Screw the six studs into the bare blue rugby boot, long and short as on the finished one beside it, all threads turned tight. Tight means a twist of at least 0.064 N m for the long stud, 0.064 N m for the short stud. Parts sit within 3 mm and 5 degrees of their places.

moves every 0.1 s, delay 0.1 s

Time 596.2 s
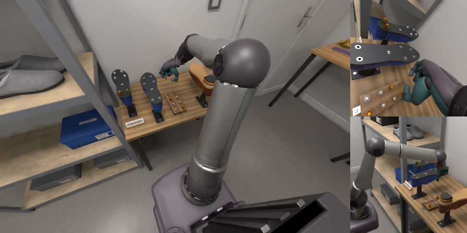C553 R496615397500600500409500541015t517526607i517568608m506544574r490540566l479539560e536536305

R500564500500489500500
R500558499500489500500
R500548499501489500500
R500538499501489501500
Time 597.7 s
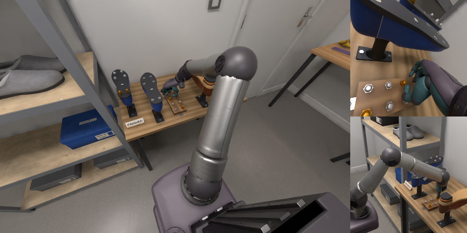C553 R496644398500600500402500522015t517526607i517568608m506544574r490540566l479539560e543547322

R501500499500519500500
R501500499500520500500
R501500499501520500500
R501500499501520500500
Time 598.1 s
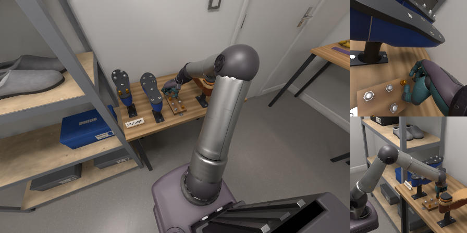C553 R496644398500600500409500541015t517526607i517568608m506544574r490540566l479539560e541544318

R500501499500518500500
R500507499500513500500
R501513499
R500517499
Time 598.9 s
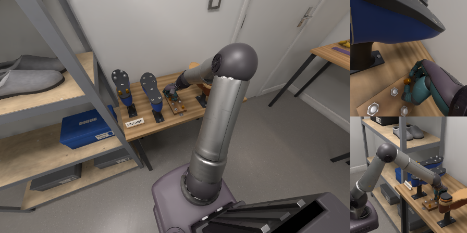C553 R496650398500600500420500560015t517526607i517568608m506544574r490540566l479539560e539543318

R501506500t501505500i501495500
R500503499
hold
Ri500495501
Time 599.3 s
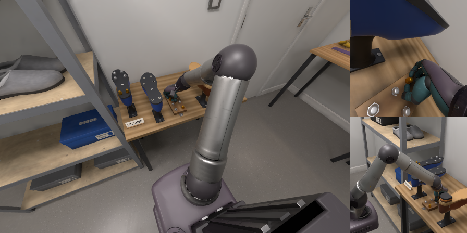C553 R496653398500600500420500560011t518529606i518565607m506544574r490540566l479539560e540544319

hold
Rt500502500i500496500
Rt500503500i501495500
Rt499500499i500499499
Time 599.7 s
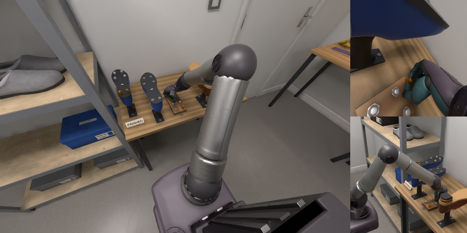C553 R496653398500600500420500560006t518531607i518561608m506544574r490540566l479539560e540544319

Rt500502498i501496498m500500498r500501498l500500498
Rt501505497i501494497m500500497r500500497l501500497
Rt501507497m500500497
Ri501492497m500500497r500500497l501501497
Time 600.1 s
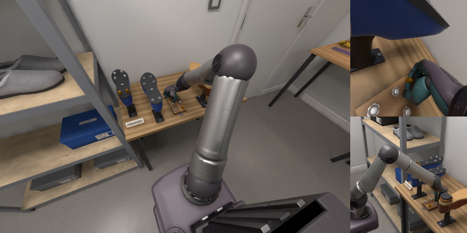C553 R496653398500600500420500560005t518532606i518560607m506544572r490540564l479539558e540544319

R501497499t500507497m500500497r500500497
R501492499m500500497l501500498
R501486499m500500497r500500497l500500498
R500479499
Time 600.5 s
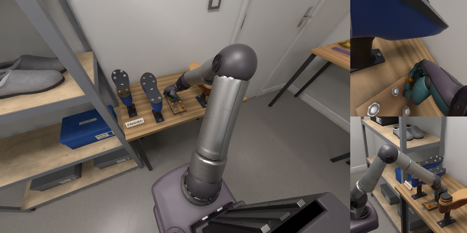C553 R496652398500600500420500560005t518532606i518560608m506544568r490540561l479540555e540544319

R500472499m500500497r500501497l500500498
R500465499
R500454499500501500500m500500497r500501498l500501498
R500443499
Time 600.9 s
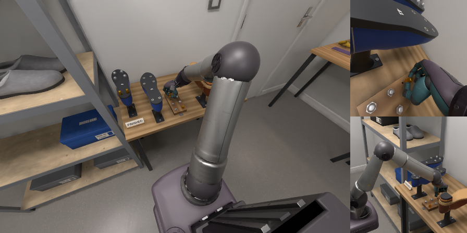C553 R496643398500600500420500560005t518532606i518560608m506544565r490541558l479540553e538541314

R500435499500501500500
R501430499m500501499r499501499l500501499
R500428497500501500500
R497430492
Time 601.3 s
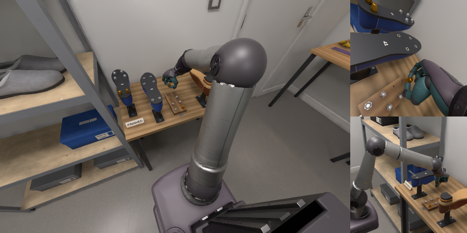C553 R496622398500600501421500561005t518532606i518560608m506544563r490542557l478541551e535535305

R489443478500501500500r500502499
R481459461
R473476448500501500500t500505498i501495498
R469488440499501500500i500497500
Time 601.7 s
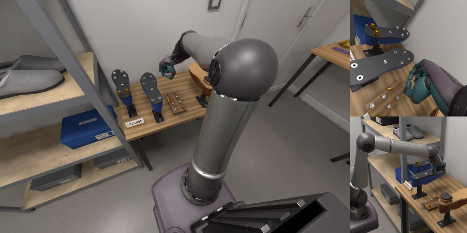C553 R492605390500600501422499562000t518538603i519553604m506545563r490543556l478542551e531531294

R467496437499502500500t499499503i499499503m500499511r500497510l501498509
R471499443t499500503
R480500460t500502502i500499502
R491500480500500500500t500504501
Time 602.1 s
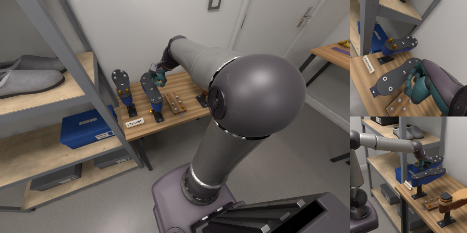C553 R482603372500600500423500563000t517539606i519552607m506543572r490540565l479539559e528528276

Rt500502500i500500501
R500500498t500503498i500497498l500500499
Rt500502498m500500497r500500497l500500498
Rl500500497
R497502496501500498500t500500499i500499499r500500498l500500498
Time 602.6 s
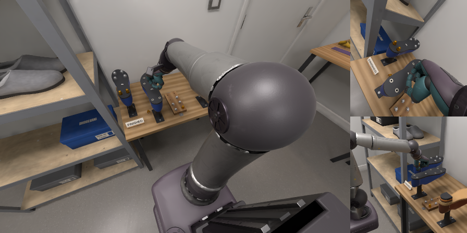C553 R481603369500600500423500563000t517541606i519552608m506543573r490540565l479539559e527528272

R489506490504501495500t500494502i499507500m500500501r500500501l501500500
R479512482506501491500t500488502i498515501m500500502r500500502l500500502
R471517476509502488500t500485501i498517500r500500502
R468522473510502486500t500489500m500500502r500500502
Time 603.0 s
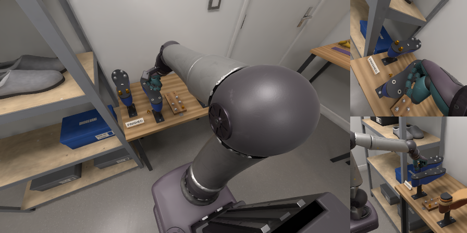C553 R478605366505600503423502564000t517535607i518558608m506543572r490540564l479539558e527528270

R467527473511502486500t500493501
R471533476512501486500t500498499
R477540481513501486500
R483545488513501486500
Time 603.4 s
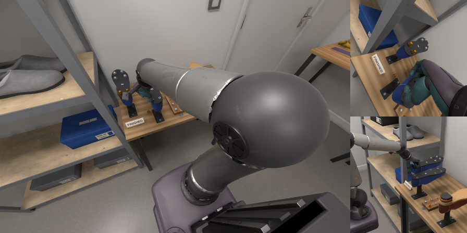C553 R468613358521597513425507566018t517524608i517570607m506543574r490540566l478540559e527528268

R488548493512500487500
R493548499512500488500
R497549504511500489500
R499548511510501490500
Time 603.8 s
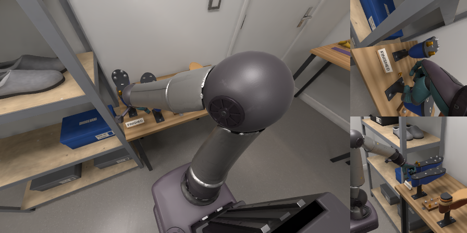C553 R465628356536590525427510568018t517524606i517570607m506543574r490540566l478540559e526529280

R499546517509502492500
R500541521507502493500
R501534524505503494500
R502526524503503495500
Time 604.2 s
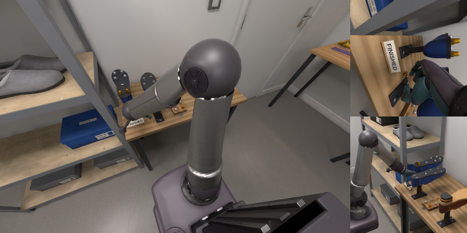C553 R465642359545583532429511570018t517524606i517570607m506543574r490540566l478540559e518533297

R502518523502503497500
R503511521501503497500
R502507519500502498500e497509518
R502504514
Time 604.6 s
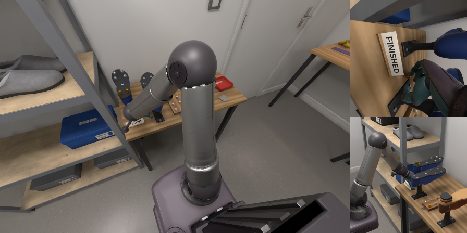C553 R465650368551580533433513573018t517524606i517570607m506543574r490540566l478540559e513537307

hold
R501500504500501500500
R501499501
hold
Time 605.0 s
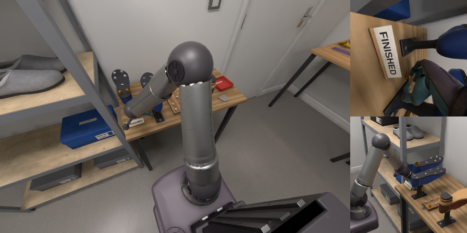C553 R466652371552579532434514574018t517524606i517570607m506543574r490540566l478540559e512539311

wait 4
R502499500
hold
hold
R502500501502503497500
R503500502504506495500
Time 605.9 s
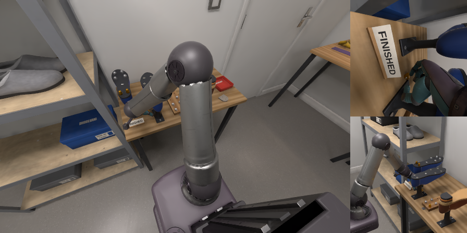C553 R466652372552579532434514574018t517524606i517570607m506543574r490540566l478540559e512539311

R504501503506508493500
R506501503507509492500
R507502504507512491500
R508504504506516491500
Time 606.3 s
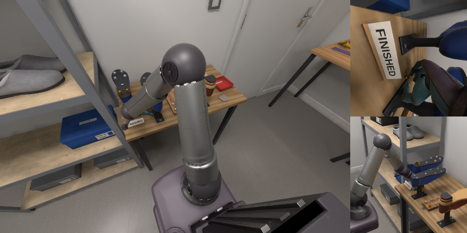C553 R467652373560574532441514579017t517524606i517570607m506543574r490540566l478540559e509541313

R508506503504517493500i500501501
R507507502502517496500
R507509501499514501500
R507510501497511505500i499502503
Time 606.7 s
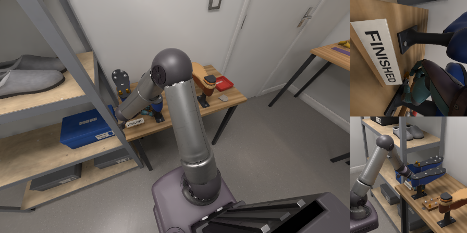C553 R469652374570567525456513589017t517524606i517569605m506543574r490540566l478540559e502545316

R505509500496507508500i499502504
R502509499495503508500i499503506
R499509499494498508500
R496509499494493508500i498506507
